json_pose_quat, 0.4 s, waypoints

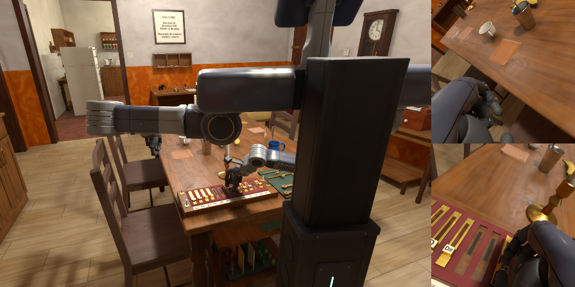R 361 155 808, -8 26 -96, 97 24 -2, 2, tips 18 34 106, 19 57 108, 6 45 62, -10 42 56, -22 42 50. L 501 466 933, 0 0 -100, -99 16 0, 14, tips 18 -26 107, 17 -67 108, 7 -44 74, -10 -40 66, -21 -39 59. Base. Camera -535 271 1375, 93 -6 -36, -7 -100 -1
{"right": {"position": [0.361, 0.155, 0.808], "rotation": [0.114, -0.611, -0.779, -0.077], "gripper": 0.002, "thumb": [0.018, 0.034, 0.106], "index": [0.019, 0.057, 0.108], "middle": [0.006, 0.045, 0.062], "ring": [-0.010, 0.042, 0.056], "little": [-0.022, 0.042, 0.050]}, "left": {"position": [0.501, 0.466, 0.933], "rotation": [0.000, 0.649, -0.761, 0.002], "gripper": 0.014, "thumb": [0.018, -0.026, 0.107], "index": [0.017, -0.067, 0.108], "middle": [0.007, -0.044, 0.074], "ring": [-0.010, -0.040, 0.066], "little": [-0.021, -0.039, 0.059]}, "base": [0.000, 0.000, 0.000]}

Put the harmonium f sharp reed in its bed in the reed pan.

{"right": {"position": [0.363, 0.156, 0.806], "rotation": [0.110, -0.614, -0.778, -0.080], "gripper": 0.000, "thumb": [0.019, 0.044, 0.102], "index": [0.020, 0.048, 0.102], "middle": [0.006, 0.046, 0.062]}, "left": {"position": [0.501, 0.467, 0.933], "index": [0.018, -0.068, 0.107]}}
